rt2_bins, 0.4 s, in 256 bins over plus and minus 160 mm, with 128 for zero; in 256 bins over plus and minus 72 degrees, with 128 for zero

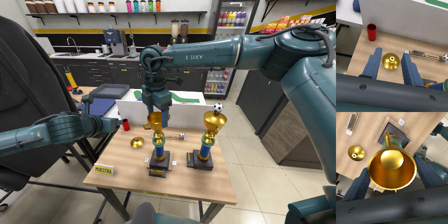R 454 -32 295, 0 0 -100, -87 -49 0, 80. L 521 147 247, 79 -23 -57, -28 -96 0, 36. Base. Camera 116 -14 560, 81 -14 -57, -17 -99 0

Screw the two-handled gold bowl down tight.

0 128 128 128 128 128 73 98 128 128 128 128 128 128 171 128 128 128
